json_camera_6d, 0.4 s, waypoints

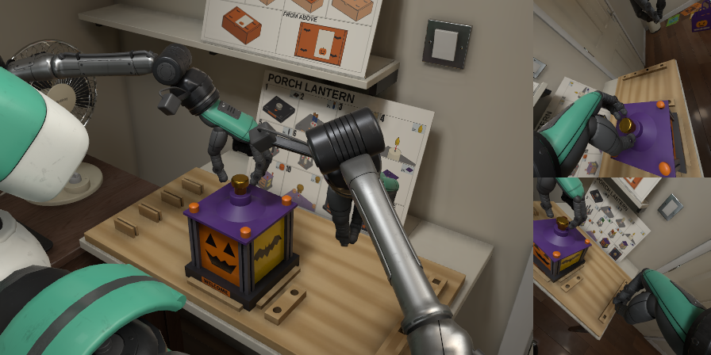R 109 77 724, 0 85 52, 42 -47 78, 0, tips 15 40 123, 23 47 125, 6 49 124, -10 42 61, -21 40 54. L -49 -4 940, 1 85 52, -99 -5 10, 38, tips 19 -20 124, 24 -74 125, 5 -73 125, -10 -41 57, -22 -41 52. Base. Camera 1556, 0 -86 -52
{"right": {"position": [0.109, 0.077, 0.724], "rotation": [-0.906, -0.223, 0.359, 0.423, -0.470, 0.775], "gripper": 0.000, "thumb": [0.015, 0.040, 0.123], "index": [0.023, 0.047, 0.125], "middle": [0.006, 0.049, 0.124], "ring": [-0.010, 0.042, 0.061], "little": [-0.021, 0.040, 0.054]}, "left": {"position": [-0.049, -0.004, 0.940], "rotation": [-0.108, 0.520, -0.847, -0.994, -0.051, 0.095], "gripper": 0.038, "thumb": [0.019, -0.020, 0.124], "index": [0.024, -0.074, 0.125], "middle": [0.005, -0.073, 0.125], "ring": [-0.010, -0.041, 0.057], "little": [-0.022, -0.041, 0.052]}, "base": [0.000, 0.000, 0.000]}

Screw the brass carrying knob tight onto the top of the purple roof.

{"right": {"position": [0.109, 0.077, 0.723], "rotation": [-0.906, -0.223, 0.359, 0.423, -0.470, 0.775], "gripper": 0.000, "thumb": [0.015, 0.042, 0.122], "index": [0.024, 0.050, 0.125], "middle": [0.006, 0.049, 0.125], "ring": [-0.010, 0.042, 0.060], "little": [-0.021, 0.040, 0.054]}, "left": {"position": [-0.105, -0.054, 0.929], "rotation": [-0.045, 0.517, -0.855, -0.999, -0.015, 0.044], "gripper": 0.050, "thumb": [0.015, -0.014, 0.124], "index": [0.024, -0.080, 0.125], "middle": [0.006, -0.080, 0.125], "ring": [-0.010, -0.040, 0.062], "little": [-0.021, -0.038, 0.058]}, "base": [0.000, 0.000, 0.000]}
